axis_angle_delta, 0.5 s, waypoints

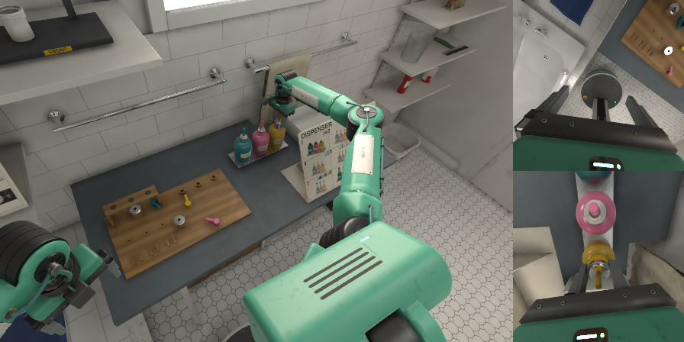R 516 -780 144, 0 0 -100, 96 -29 0, 39. L 454 121 371, 0 0 -100, 0 -100 0, 110. Base. Camera 149 98 957, 29 -56 -78, -84 -54 8

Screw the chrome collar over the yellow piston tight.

right position: 0.0 0.0 -0.1; rotation: 0.04 0.01 -1.00 1.2; gripper: 5.0
left position: 0.0 0.0 0.0
base: 0.0 0.0 0.0
